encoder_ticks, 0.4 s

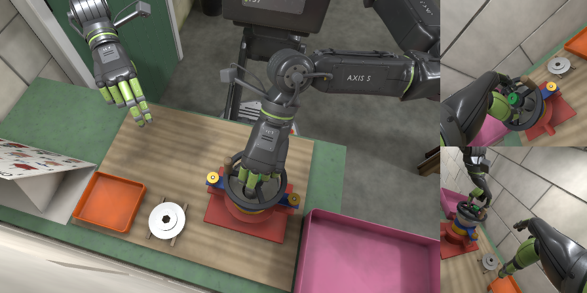R joints 51 71 -39 119 83 -40 3, 496 -207 304, 38 33 -86, 66 56 51, 96, tips 15 -12 123, 23 106 124, 6 106 125, -10 40 66, -21 39 60. L joints 90 28 -83 100 57 -82 68, 544 52 238, 1 0 -100, -100 9 -1, 42, tips 15 -18 124, 24 -76 125, 6 -75 125, -10 -40 65, -22 -39 58. Torso joints 457. Base. Camera 778 65 787, -43 -15 -89, -27 96 -3
2631,2855,1600,3407,2992,1593,2087,96,15,-12,123,23,106,124,6,106,125,-10,40,66,-21,39,60,3071,2362,1107,3186,2694,1112,2818,42,15,-18,124,24,-76,125,6,-75,125,-10,-40,65,-22,-39,58,457,0,0,2048

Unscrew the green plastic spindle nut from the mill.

2633,2852,1599,3411,2983,1591,2095,96,15,-12,123,23,106,124,6,106,125,-10,40,66,-21,39,60,3068,2422,1111,3236,2699,1117,2809,42,15,-18,124,24,-76,125,6,-74,125,-10,-41,66,-21,-39,59,457,0,0,2048
